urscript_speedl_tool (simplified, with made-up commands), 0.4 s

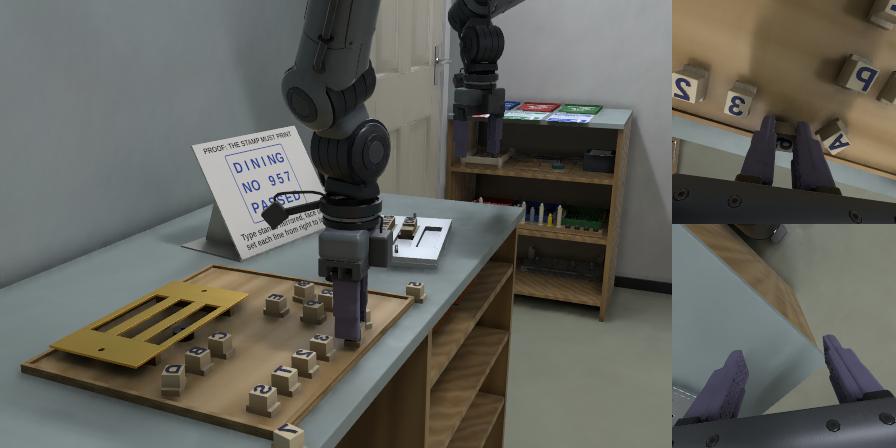R 287 269 1472, 0 100 0, 87 0 48, 74. L 15 350 790, 0 100 0, 28 0 96, 20. Base. Camera 382, 0 28 96, 100 1 0

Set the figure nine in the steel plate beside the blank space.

right: speedl(in_tool([0.000, 0.000, 0.000, 0.00, 0.00, 0.00]), a=5)
right: rq_move(54)
left: speedl(in_tool([0.002, 0.098, -0.121, -0.02, -0.01, -0.34]), a=5)
left: rq_move(228)
set_base([0.000, 0.000, 0.000])
